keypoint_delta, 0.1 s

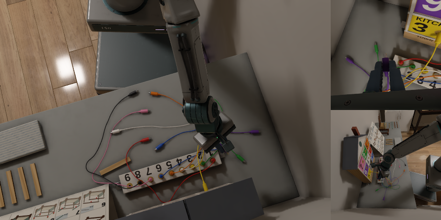R 165 1137 129, 37 87 -32, -75 8 -66, 11. Camera 1309, -1 98 21, 100 1 0

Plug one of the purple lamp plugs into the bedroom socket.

R472478481467497454476494478
